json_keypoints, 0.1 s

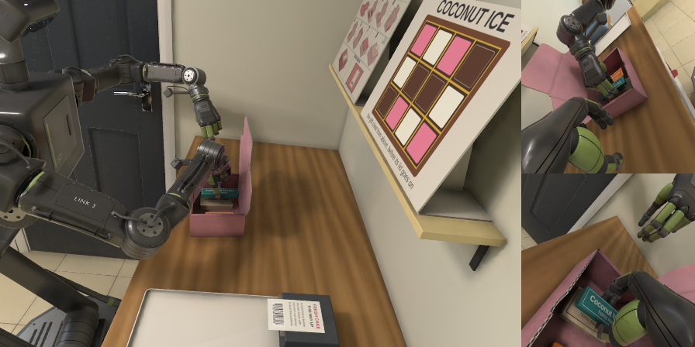R 494 103 59, 20 1 -98, 1 100 1, 32, tips 15 23 124, 24 70 125, 7 70 125, -10 43 56, -22 42 51. L 461 292 145, 20 4 -98, -23 97 0, 45, tips 15 -17 124, 23 -77 126, 7 -77 125, -10 -40 66, -21 -39 59. Base. Camera 445 -849 706, 16 84 -51, 99 -13 10
{"right": {"points": [469.4, 101.7, 176.9, 493.8, 76.9, 59.1, 494.1, 129.2, 59.8], "thumb": [14.6, 22.8, 124.2], "index": [23.8, 69.9, 125.1], "middle": [6.7, 70.3, 125.3], "ring": [-9.9, 42.8, 55.7], "little": [-21.8, 41.9, 50.9]}, "left": {"points": [436.8, 286.2, 262.6, 453.8, 323.3, 145.1, 469.0, 259.8, 145.4], "thumb": [14.7, -16.5, 124.3], "index": [23.2, -76.5, 125.8], "middle": [6.7, -77.2, 125.3], "ring": [-9.7, -39.8, 66.4], "little": [-21.1, -39.4, 59.2]}, "base": [0.0, 0.0, 0.000]}

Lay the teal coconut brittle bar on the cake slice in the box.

{"right": {"points": [469.3, 101.6, 162.6, 493.8, 84.6, 45.0, 494.1, 121.5, 45.5], "thumb": [14.8, 30.4, 123.0], "index": [23.2, 66.1, 124.9], "middle": [6.5, 66.1, 124.0], "ring": [-10.1, 42.2, 56.1], "little": [-21.5, 41.9, 50.9]}, "left": {"points": [436.7, 286.2, 262.6, 453.8, 323.2, 145.1, 468.9, 260.0, 145.4], "thumb": [14.7, -16.7, 124.3], "index": [23.2, -76.7, 125.8], "middle": [6.6, -77.1, 125.3], "ring": [-9.7, -39.7, 66.1], "little": [-20.9, -39.4, 59.3]}}
